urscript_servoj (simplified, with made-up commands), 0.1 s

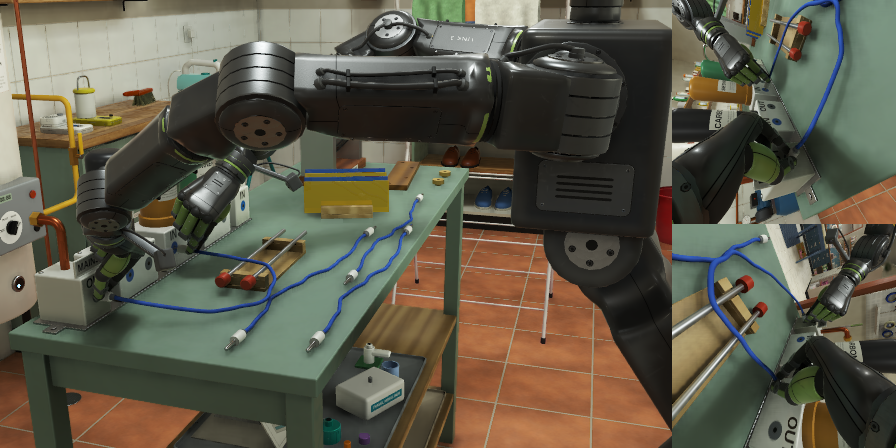R joints 98 14 -139 61 1 21 64, 648 -58 51, 50 1 -87, -1 100 0, 0, tips 19 34 125, 17 53 126, 6 44 72, -9 40 64, -21 39 58. L joints 96 23 -139 54 9 31 47, 676 164 54, 56 -1 -83, 2 100 0, 0, tips 19 -36 123, 16 -55 125, 6 -45 62, -10 -43 56, -22 -42 51. Torso joints 434. Base. Camera 12 1056 474, 30 -91 -29, -95 -31 -1
right: servoj([1.7099, 0.2442, -2.4199, 1.0606, 0.0221, 0.3736, 1.1207])
right: rq_move(255)
right: set_thumb([0.019, 0.034, 0.125])
right: set_index([0.017, 0.053, 0.126])
right: set_middle([0.006, 0.044, 0.072])
right: set_ring([-0.009, 0.040, 0.064])
right: set_little([-0.021, 0.039, 0.058])
left: servoj([1.6731, 0.3983, -2.4342, 0.9374, 0.1526, 0.5375, 0.8218])
left: rq_move(255)
left: set_thumb([0.019, -0.036, 0.123])
left: set_index([0.016, -0.055, 0.125])
left: set_middle([0.006, -0.045, 0.062])
left: set_ring([-0.010, -0.043, 0.056])
left: set_little([-0.022, -0.042, 0.051])
set_torso([0.434])
set_base([0.000, 0.000, 0.0000])

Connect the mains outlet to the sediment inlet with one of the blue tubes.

right: servoj([1.6813, 0.2288, -2.4098, 0.9838, 0.0171, 0.3953, 1.1133])
right: set_thumb([0.016, 0.046, 0.122])
right: set_index([0.018, 0.044, 0.123])
right: set_ring([-0.010, 0.040, 0.063])
left: servoj([1.6547, 0.3836, -2.4302, 0.8930, 0.1550, 0.5514, 0.8213])
left: set_thumb([0.020, -0.071, 0.105])
left: set_index([0.024, -0.019, 0.102])
left: set_little([-0.021, -0.042, 0.051])
set_base([0.000, 0.000, 0.0005])
